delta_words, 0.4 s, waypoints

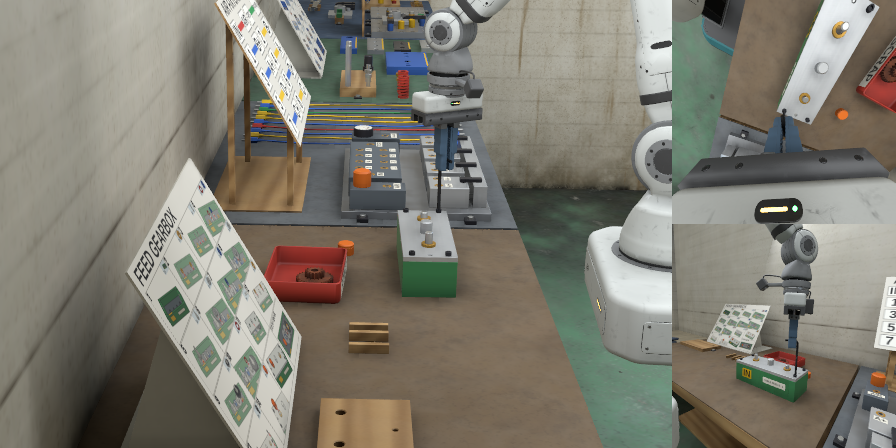R 189 513 1814, 0 100 0, -89 0 -46, 4. Base. Camera 672, 0 33 95, 100 -1 0

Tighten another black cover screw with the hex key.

R down 5 tipaway 0 close 4 B500500500
